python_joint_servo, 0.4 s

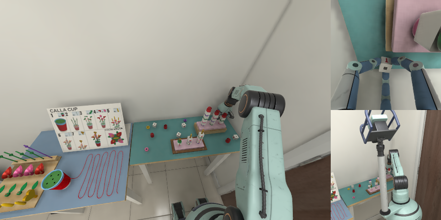R joints 29 56 61 11 51 -95, 577 -314 842, 11 2 -99, 50 86 8, 27, tips 0 -21 146, 19 11 146, -19 10 146. Torso joints 272. Base. Camera 53 199 1523, 69 -9 -72, -13 -99 0
arm.servo_j([0.509, 0.972, 1.072, 0.184, 0.892, -1.657])
arm.gripper.move(0.027)
arm.move_thumb(0.000, -0.021, 0.146)
arm.move_index(0.019, 0.011, 0.146)
arm.move_middle(-0.019, 0.010, 0.146)
torso.move(0.272)
base.move(0.000, 0.000, 0.000)

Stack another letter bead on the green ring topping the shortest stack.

arm.servo_j([0.502, 0.793, 1.131, 0.164, 1.017, -1.630])
arm.gripper.move(0.012)
arm.move_thumb(0.000, -0.016, 0.144)
arm.move_index(0.014, 0.008, 0.144)
arm.move_middle(-0.012, 0.007, 0.144)
